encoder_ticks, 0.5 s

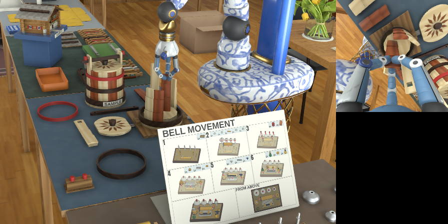R joints -21 14 -18 124 8 44 67, 412 32 211, -2 2 -100, 35 -94 -2, 7, tips 0 -11 145, 7 3 143, -14 7 146. Torso joints 575. Base. Camera 1337 1449 899, -50 -75 -44, -84 53 4
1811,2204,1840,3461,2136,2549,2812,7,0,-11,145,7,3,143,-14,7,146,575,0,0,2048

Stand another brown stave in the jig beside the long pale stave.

1816,2278,1699,3379,2229,2589,3314,1,-1,-6,142,1,8,142,0,-4,137,575,0,0,2048
